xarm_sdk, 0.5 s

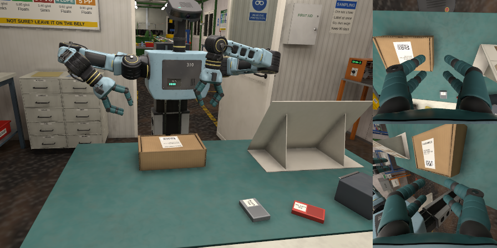R 340 -290 1065, 8 70 -71, -7 -70 -71, 35, tips 19 -25 131, 19 25 131, -19 26 131, -19 -26 131. L 396 25 1085, -1 -8 -100, 11 99 -9, 34, tips 19 25 131, 19 -25 131, -19 -25 131, -19 25 131. Base. Camera 1330 -353 1347, -90 28 -34, 29 96 4
right.set_servo_cartesian([340.5, -289.9, 1064.9, -134.9, 0.0, -6.1])
right.set_gripper_position(263)
right.move_thumb(19.0, -25.3, 130.9)
right.move_index(18.6, 25.5, 131.2)
right.move_middle(-18.6, 25.5, 131.3)
right.move_ring(-18.6, -25.7, 131.3)
left.set_servo_cartesian([395.6, 25.4, 1085.3, -175.1, -0.1, 173.8])
left.set_gripper_position(261)
left.move_thumb(18.7, 25.2, 131.1)
left.move_index(18.6, -25.3, 131.3)
left.move_middle(-18.6, -25.2, 131.3)
left.move_ring(-18.6, 25.2, 131.1)
base.move(0.0, 0.0, 0.0)

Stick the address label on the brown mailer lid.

finish()
